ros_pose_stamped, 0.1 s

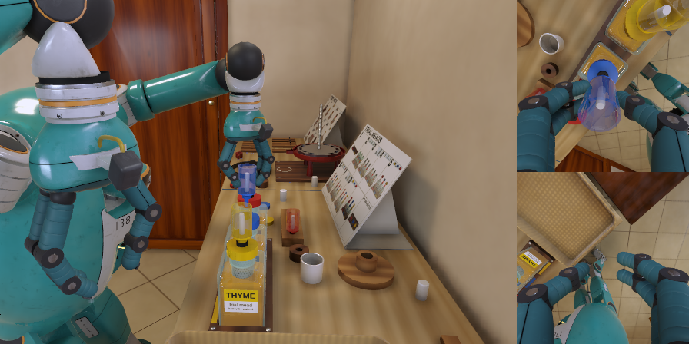R 303 -430 338, 1 -1 -100, -64 -77 0, 32, tips 0 -25 145, 12 24 146, -12 24 146. L 412 -22 274, 0 -1 -100, -84 -54 0, 28, tips 0 22 144, 12 -23 146, -12 -23 146. Base. Camera 461 -728 544, -3 94 -34, 100 3 0
right_pose: {position: {x: 0.3030, y: -0.4296, z: 0.3376}, orientation: {x: 0.940, y: -0.342, z: 0.004, w: 0.003}}
right_gripper: {position: 0.0317}
right_thumb: {thumb_x: 0.0000, thumb_y: -0.0247, thumb_z: 0.1451}
right_index: {index_x: 0.0115, index_y: 0.0241, index_z: 0.1463}
right_middle: {middle_x: -0.0115, middle_y: 0.0240, middle_z: 0.1465}
left_pose: {position: {x: 0.4119, y: -0.0218, z: 0.2745}, orientation: {x: 0.877, y: -0.480, z: 0.002, w: 0.002}}
left_gripper: {position: 0.0279}
left_thumb: {thumb_x: 0.0000, thumb_y: 0.0223, thumb_z: 0.1442}
left_index: {index_x: 0.0115, index_y: -0.0226, index_z: 0.1461}
left_middle: {middle_x: -0.0115, middle_y: -0.0227, middle_z: 0.1461}
base: {forward: 0.0000, left: 0.0000, turn_left: 0.000}

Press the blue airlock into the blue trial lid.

right_pose: {position: {x: 0.3030, y: -0.4299, z: 0.3373}, orientation: {x: 0.940, y: -0.342, z: 0.004, w: 0.003}}
right_gripper: {position: 0.0318}
right_thumb: {thumb_x: 0.0000, thumb_y: -0.0241, thumb_z: 0.1450}
right_index: {index_x: 0.0115, index_y: 0.0242, index_z: 0.1462}
right_middle: {middle_x: -0.0115, middle_y: 0.0236, middle_z: 0.1465}
left_pose: {position: {x: 0.4122, y: -0.0218, z: 0.2746}, orientation: {x: 0.877, y: -0.481, z: 0.002, w: 0.003}}
left_gripper: {position: 0.0132}
left_thumb: {thumb_x: 0.0000, thumb_y: -0.0077, thumb_z: 0.1295}
left_index: {index_x: 0.0115, index_y: 0.0024, index_z: 0.1361}
left_middle: {middle_x: -0.0115, middle_y: 0.0023, middle_z: 0.1361}
